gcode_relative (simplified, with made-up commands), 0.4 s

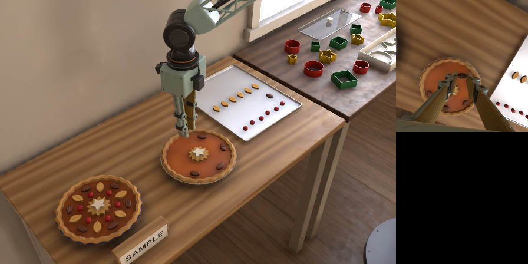R 639 -719 99, -2 1 -100, -96 -29 1, 29. Camera 1292 67 998, -49 -55 -67, -74 67 -1

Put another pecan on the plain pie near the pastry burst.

G91 G1 X22.4 Y-0.7 Z-14.9 A0.0 B0.1 C-5.9 S27.7
